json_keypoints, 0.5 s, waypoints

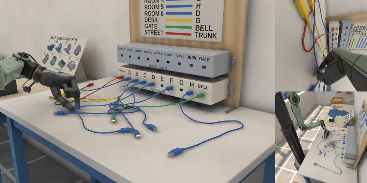R 431 -58 22, -35 -68 -64, 85 -52 8, 0, tips 18 43 148, 22 70 151, 8 53 77, -14 50 69. Base. Camera -422 -690 366, 88 38 -27, 39 -92 -2
{"arm": {"points": [473.9, 23.3, 99.5, 423.0, -52.8, 21.4, 440.0, -63.2, 23.0], "thumb": [17.7, 42.6, 148.3], "index": [22.3, 70.3, 150.9], "middle": [8.3, 53.0, 77.2], "ring": [-13.6, 50.0, 68.7]}, "base": [0.0, 0.0, 0.000]}

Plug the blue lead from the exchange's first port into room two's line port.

{"arm": {"points": [489.7, 33.3, 164.2, 441.6, -42.4, 83.9, 459.2, -51.8, 84.7], "thumb": [19.7, 50.0, 146.4], "index": [23.3, 59.3, 147.9], "middle": [8.3, 53.4, 76.2], "ring": [-13.6, 51.2, 67.5]}, "base": [0.2, 0.0, 0.000]}
